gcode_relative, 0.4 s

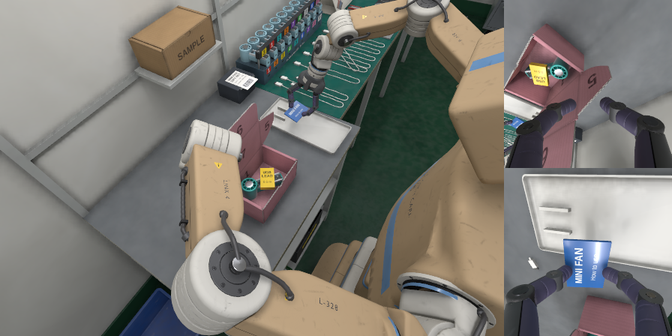R 522 -295 909, 24 22 -95, -97 3 -23, 38, tips 0 -28 146, 0 26 146. L 521 144 1032, 29 -29 -91, 69 72 -1, 30, tips 0 23 146, 0 -23 147. Base. Camera 179 406 1644, 37 -45 -81, -82 -56 -7

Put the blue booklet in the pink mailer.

T1 G91 G1 X-51.2 Y71.5 Z12.5 A0.8 B3.1 C-11.3 S22.6
T1 M100 (thumb) 0.0 2.7 -0.5
T1 M100 (index) 0.0 -4.8 -1.8
T2 G91 G1 X0.0 Y0.0 Z0.0 A0.0 B0.0 C0.0 S30.1
